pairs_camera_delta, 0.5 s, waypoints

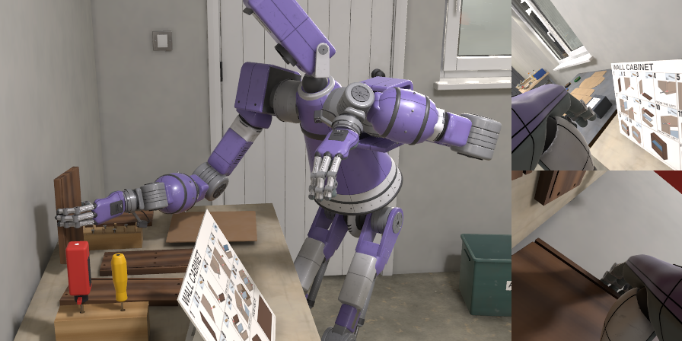R -481 109 1814, -99 -4 13, -13 30 -95, 96, tips 15 -20 119, 22 112 120, 4 111 124, -12 111 119. L 141 46 1437, -9 99 5, 41 -1 91, 96, tips 15 12 123, 21 -106 124, 4 -106 125, -13 -107 122. Base. Camera 791, -1 -96 -29

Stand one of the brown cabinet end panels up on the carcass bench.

R: position x=+0 y=+27 z=+8 rotation rx=-0.3 ry=+0.2 rz=-0.6 thumb thumb_x=-5 thumb_y=+16 thumb_z=+4 index index_x=+0 index_y=-10 index_z=+3 middle middle_x=+0 middle_y=-10 middle_z=+2 ring ring_x=+0 ring_y=-5 ring_z=+2 | L: position x=+0 y=+0 z=+0 | base forward=+0 left=+0 turn_left=+0.0
